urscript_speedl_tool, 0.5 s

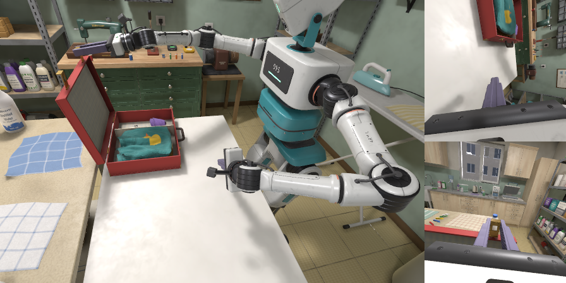R -483 298 861, -96 17 -23, -23 0 97, 26. L 75 573 586, -19 58 79, -14 -82 56, 0. Base. Camera 681, 4 63 78, 100 -7 0

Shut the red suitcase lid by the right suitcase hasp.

speedl(in_tool([-0.002, 0.000, -0.040, 0.00, 0.00, 0.00]), a=5) # right
rq_move(209) # right
speedl(in_tool([0.000, 0.000, 0.000, 0.00, 0.00, 0.00]), a=5) # left
rq_move(253) # left
set_base([0.000, 0.000, 0.000])
